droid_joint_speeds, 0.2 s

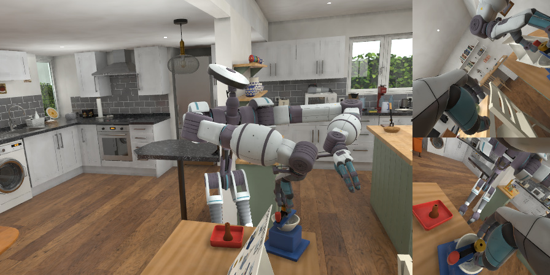R joints 121 12 -108 64 -46 100 53, 723 26 182, 1 2 -100, -100 7 -1, 38, tips 21 28 153, 34 87 154, 9 88 154. L joints 125 73 -113 123 17 -37 62, 744 299 229, 57 7 -82, -75 44 -49, 45, tips 22 -25 153, 34 -91 154, 9 -91 155. Torso joints 483. Base. Camera 1728 -460 691, -96 18 -20, 19 98 -5

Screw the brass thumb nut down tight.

[0.10, -0.32, -0.15, 0.04, -0.68, 0.62, -1.73, 0.68, 0.000, 0.000, 0.000, 0.000, 0.000, 0.000, -0.001, -0.005, 0.000, 0.01, 0.01, 0.00, 0.01, 0.01, 0.00, -0.01, 0.62, 0.000, 0.000, 0.000, 0.000, 0.000, 0.000, 0.000, 0.000, 0.000, -0.002, 0.000, 0.000, 0.00]
